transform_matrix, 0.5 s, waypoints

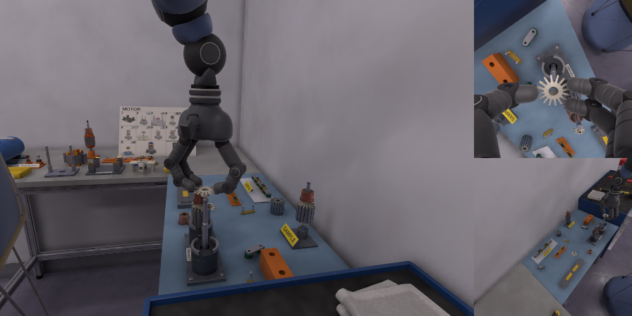R 554 -231 201, 1 0 -100, -66 75 -1, 35, tips 0 -31 159, 15 27 160, -15 27 160. Base. Camera 373 -699 417, 46 84 -28, 88 -47 4
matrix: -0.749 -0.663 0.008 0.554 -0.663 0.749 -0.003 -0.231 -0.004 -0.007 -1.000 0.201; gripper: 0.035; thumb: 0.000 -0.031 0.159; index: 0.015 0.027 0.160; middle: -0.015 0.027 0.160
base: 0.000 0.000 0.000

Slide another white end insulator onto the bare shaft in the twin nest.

matrix: -0.754 -0.657 0.006 0.552 -0.657 0.754 -0.002 -0.232 -0.003 -0.006 -1.000 0.166; gripper: 0.020; thumb: 0.000 -0.024 0.156; index: 0.015 0.023 0.158; middle: -0.015 0.023 0.158
